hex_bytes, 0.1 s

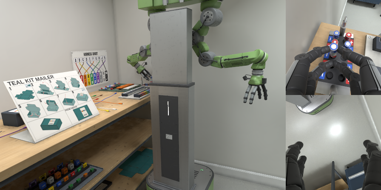R 665 333 1206, 0 100 0, 87 0 50, 126, tips 18 -74 147, 18 74 147, -18 74 147, -18 -74 147. L 49 278 1976, 66 73 -15, -23 1 -97, 12, tips 18 14 146, 18 -14 146, -18 -6 145, -18 4 145. Base. Camera 370, -1 22 98, 100 5 0

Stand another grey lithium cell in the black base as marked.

8008008008008008000008008008008008008008008008008008008007F27FE80081B81C7F3FFF800800800800800800800800800800800800800800800
